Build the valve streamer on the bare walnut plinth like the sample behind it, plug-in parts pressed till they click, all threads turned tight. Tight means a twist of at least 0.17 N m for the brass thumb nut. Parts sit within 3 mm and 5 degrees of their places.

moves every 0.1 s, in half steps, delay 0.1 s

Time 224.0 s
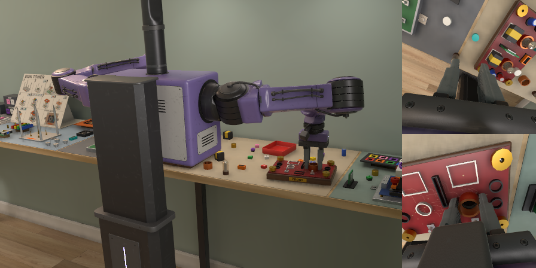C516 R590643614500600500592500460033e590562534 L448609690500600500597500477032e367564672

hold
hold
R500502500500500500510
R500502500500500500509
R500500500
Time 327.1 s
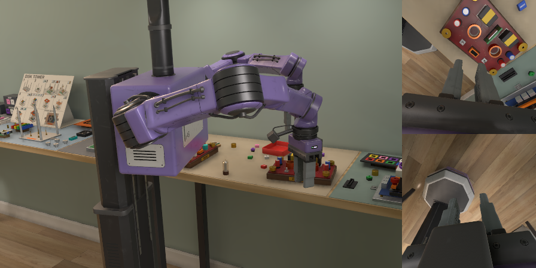C516 R563622532500600500531500405036e515542468 L571608613499600500599501512023e529557686

B482500514
B468499526
B455499536
R492494505 L490496506 B445498544
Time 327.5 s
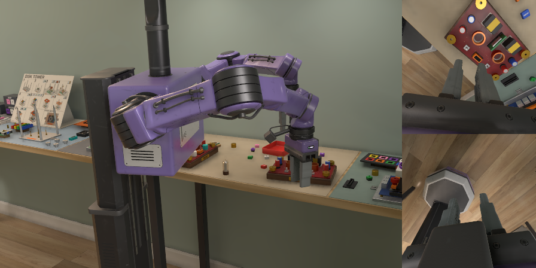C516 R558623539499600500535501406036e511542474 L562609620499600500599501516023e512557692

R495496503499500498500 B437497549
B432497555
B429496555
B430497554
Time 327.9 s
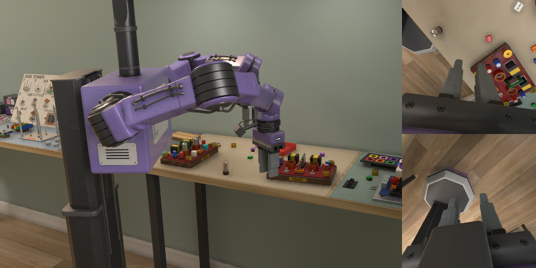C516 R536622558500600500547500412036e498542488 L529608640499600499596501530023e468557704

L497498499 B434497552
B441497545
B450498540
B461499530
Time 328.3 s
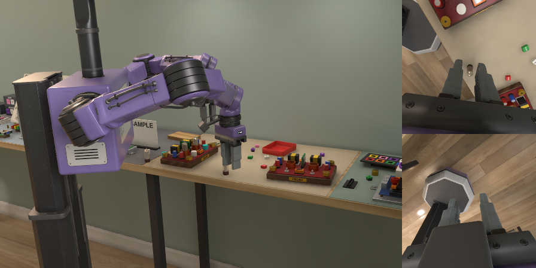C516 R511622575500600500559500420036e485542500 L493608654500600499590500543023e426558710

B474499519
B488499510
R505504497 L508502498 B497500506
B501500511
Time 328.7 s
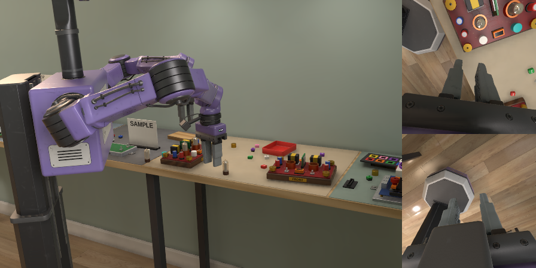C516 R502621579501600500563499423036e481542502 L480608658500600499588500547023e415557710

B501500522
R498498502 B500500533
B500500542
L494500503 B500500551
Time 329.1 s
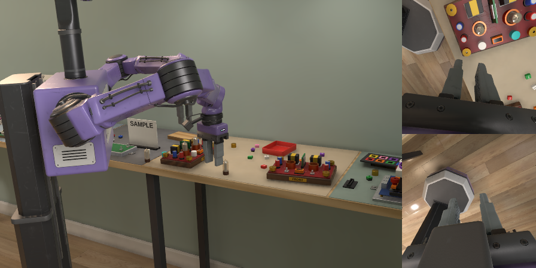C516 R503622584500600500567500426036e485542506 L477608662499600499586501551023e409557711

R500500502 B500500559
B500500566
B500500572
B500500577
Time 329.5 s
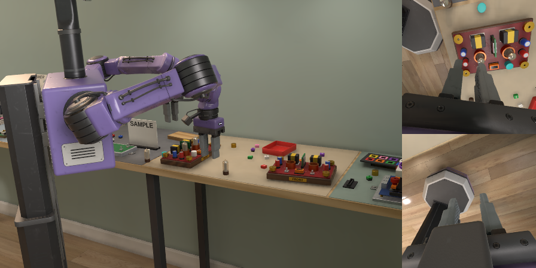C516 R499622605500600500579500439036e497542527 L460608676500600499575501566023e380558712

R498500502 B500500582
B500500586
B500500589
B500500590
